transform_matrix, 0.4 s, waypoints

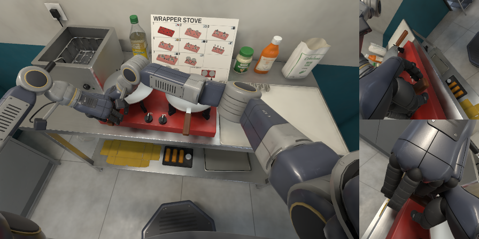R 508 180 128, -2 -3 -100, 26 97 -3, 27, tips 15 27 123, 24 72 125, 9 67 124, -10 42 58, -22 40 53. L 452 203 156, 19 -9 -98, 27 96 -3, 34, tips 15 -23 124, 21 -72 126, 8 -72 125, -10 -42 59, -22 -41 53. Base. Head -7 57. Camera 104 -6 665, 53 -7 -84, -12 -99 0
right matrix: -0.966 0.256 -0.017 0.508 0.257 0.966 -0.027 0.180 0.009 -0.031 -0.999 0.128; gripper: 0.027; thumb: 0.015 0.027 0.123; index: 0.024 0.072 0.125; middle: 0.009 0.067 0.124; ring: -0.010 0.042 0.058; little: -0.022 0.040 0.053
left matrix: -0.945 0.265 0.190 0.452 0.253 0.964 -0.087 0.203 -0.206 -0.034 -0.978 0.156; gripper: 0.034; thumb: 0.015 -0.023 0.124; index: 0.021 -0.072 0.126; middle: 0.008 -0.072 0.125; ring: -0.010 -0.042 0.059; little: -0.022 -0.041 0.053
base: 0.000 0.000 0.000
head: -0.121 0.999

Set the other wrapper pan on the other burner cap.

right matrix: -0.965 0.261 -0.005 0.509 0.261 0.965 -0.028 0.185 -0.002 -0.028 -1.000 0.137; gripper: 0.040; thumb: 0.015 0.020 0.124; index: 0.024 0.075 0.125; middle: 0.006 0.075 0.125; ring: -0.010 0.041 0.064; little: -0.021 0.040 0.058
left matrix: -0.944 0.264 0.198 0.453 0.252 0.964 -0.086 0.202 -0.213 -0.031 -0.976 0.161; gripper: 0.037; thumb: 0.016 -0.021 0.124; index: 0.023 -0.072 0.126; middle: 0.007 -0.072 0.125; ring: -0.010 -0.042 0.064; little: -0.022 -0.040 0.058
